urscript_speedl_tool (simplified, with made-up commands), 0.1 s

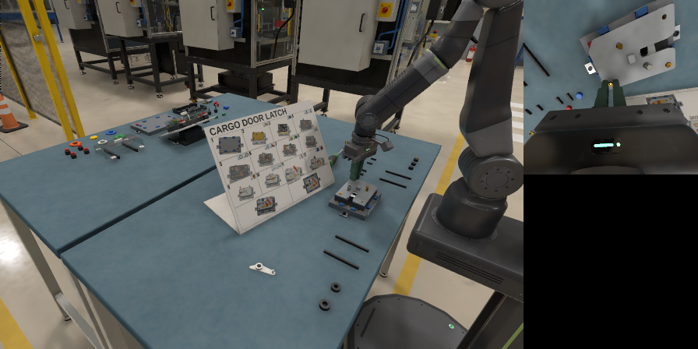R 318 492 818, 0 100 0, -81 0 -59, 8. Base. Camera 553, 1 52 86, 100 -2 0

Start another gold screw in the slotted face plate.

speedl(in_tool([0.000, 0.000, 0.000, -0.01, 0.00, 2.02]), a=5)
rq_move(255)
set_base([0.000, 0.000, 0.00])
